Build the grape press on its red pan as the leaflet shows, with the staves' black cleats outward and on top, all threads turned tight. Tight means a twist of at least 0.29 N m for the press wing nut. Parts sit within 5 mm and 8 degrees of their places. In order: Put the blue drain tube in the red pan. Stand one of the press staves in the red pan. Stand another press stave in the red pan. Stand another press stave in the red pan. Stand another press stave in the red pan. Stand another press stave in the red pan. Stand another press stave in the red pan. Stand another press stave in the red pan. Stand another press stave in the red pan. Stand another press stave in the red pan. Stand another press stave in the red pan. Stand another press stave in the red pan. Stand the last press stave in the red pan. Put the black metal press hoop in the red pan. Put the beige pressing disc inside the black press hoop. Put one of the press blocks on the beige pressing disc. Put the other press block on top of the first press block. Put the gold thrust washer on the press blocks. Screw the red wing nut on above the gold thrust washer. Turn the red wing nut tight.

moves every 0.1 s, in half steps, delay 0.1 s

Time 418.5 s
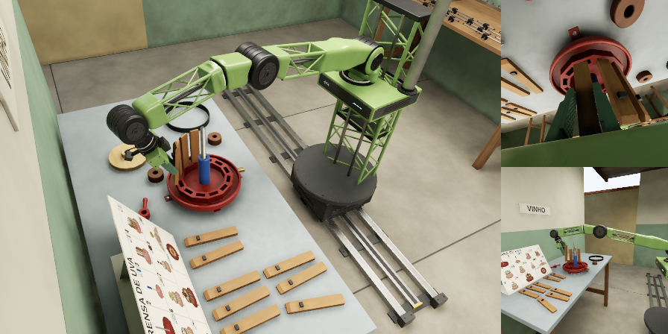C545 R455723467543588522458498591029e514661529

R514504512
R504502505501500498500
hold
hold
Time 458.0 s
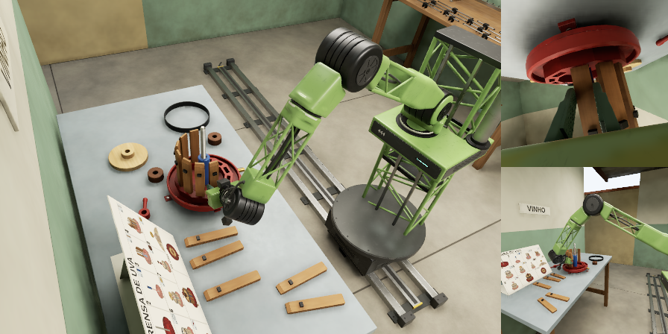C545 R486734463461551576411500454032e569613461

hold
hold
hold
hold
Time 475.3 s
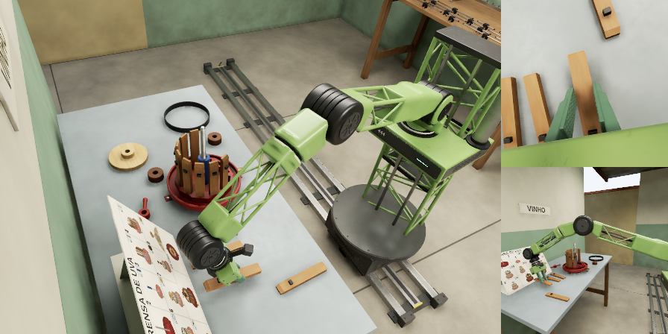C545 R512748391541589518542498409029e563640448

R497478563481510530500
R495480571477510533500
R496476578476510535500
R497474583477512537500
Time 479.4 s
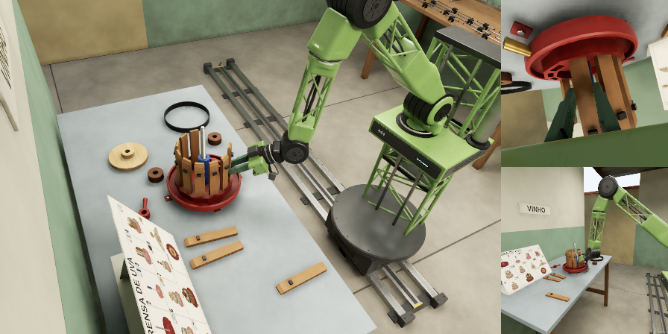C545 R496731478414552504495500400029e574586490

R500512500
R500512500
R500510500
R502506501
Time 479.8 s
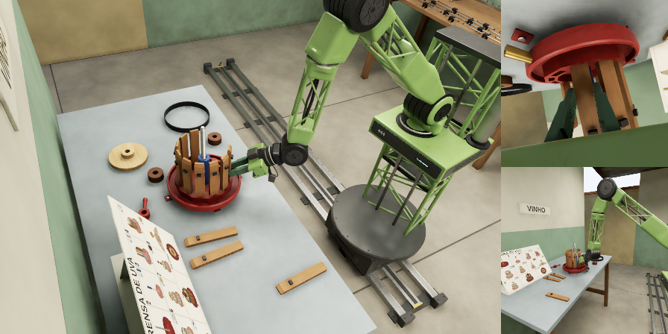C545 R496733478415552504495500400029e572588489

hold
R500504500
hold
R500500500500500500500
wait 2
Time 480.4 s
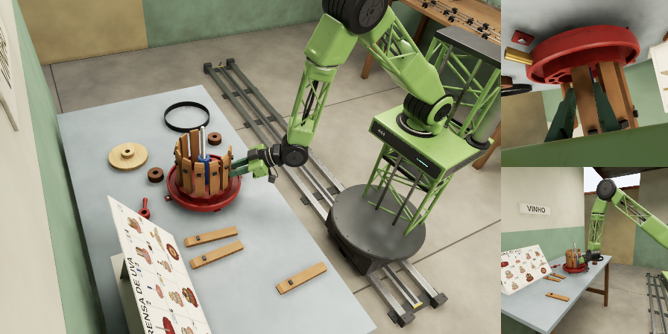C545 R496734479414551504495500400029e572588488

hold
hold
R500500500500500500510
R500502500501500498506
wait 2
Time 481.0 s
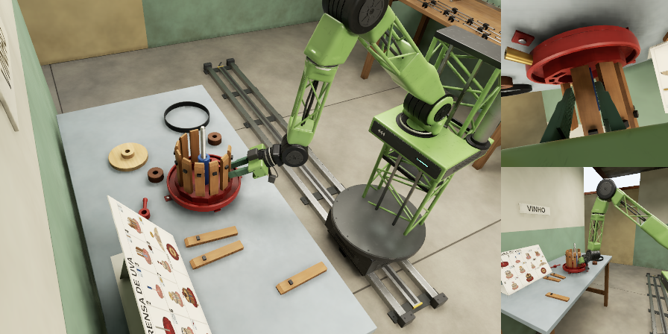C545 R496734479414552504495500400035e572588488

hold
R503500499
R510496499
R523488499
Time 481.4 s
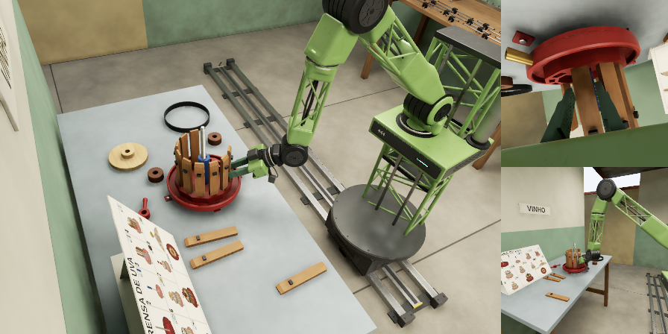C545 R496734478415552504495500400035e572588488

R544484488498498495500
R566488464498490483500
R578500438497480469500
R571514418493474455500
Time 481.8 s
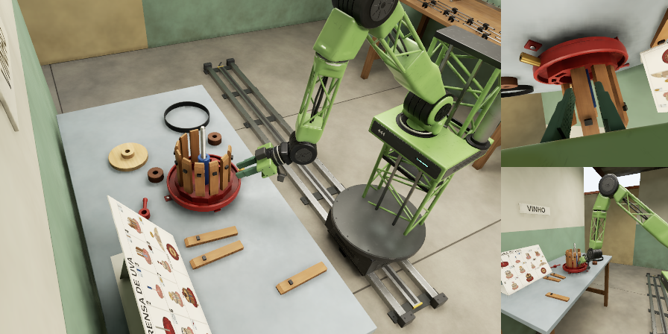C545 R505732475418557501498500400035e578583487

R559524407493472448504
R555526405494474446500
R554522407495474447500
R550518418500478452500
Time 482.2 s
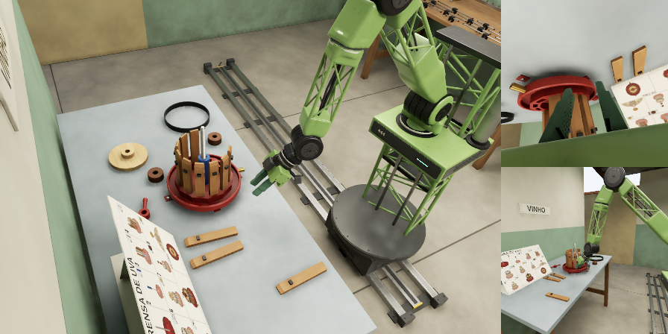C545 R519736456443581485516492402039e587575487

R544516429503482458500
R544514426505484459500
R546512422511484456500
R548512419517482452500
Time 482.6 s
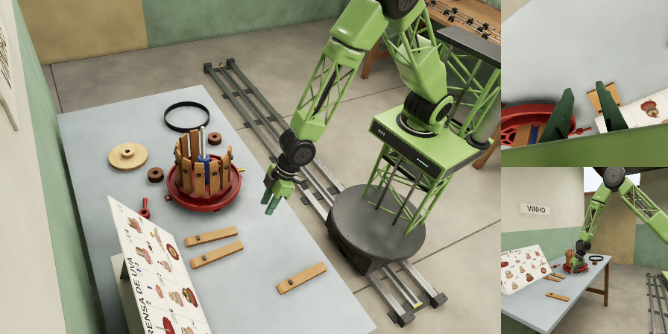C545 R530740439475595480526487404039e588577483

R549514420520482452500
R548512422521484454500
R548508422524484456500
R548508422527484456500
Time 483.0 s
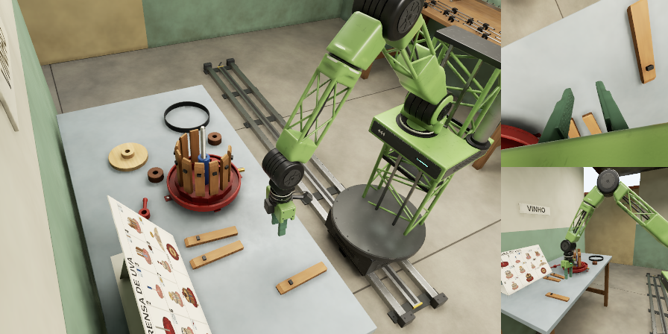C545 R541742422510599493534490407039e587586471

R547508423527484456500
R547508423527484456500
R549506424529486457500
R547512432528488458500
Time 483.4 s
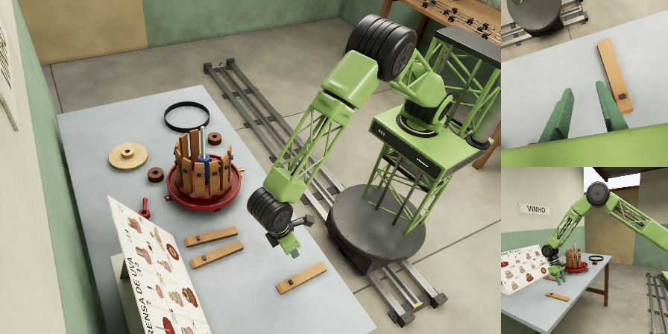C545 R551743406541590516543496410039e583604453

R541516447523490463500
R529520473515492474500
R519518495508496486500
R510510503504500493500
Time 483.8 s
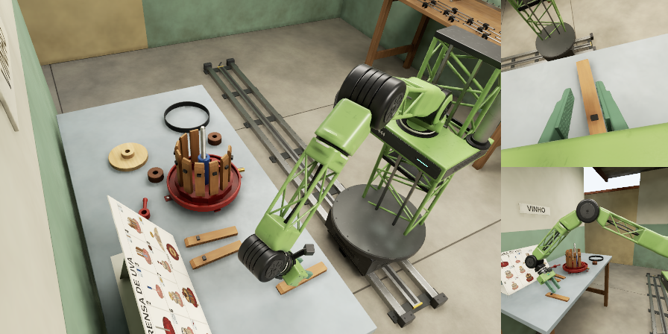C545 R560746394560573534550500413039e581625439

hold
hold
hold
R503514499499500502500
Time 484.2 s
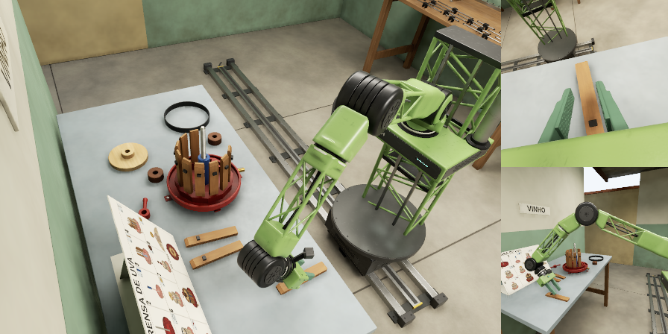C545 R561747395562570536550500413039e581628438

R508528502501498503500
R509532505
R507528504
R504522505
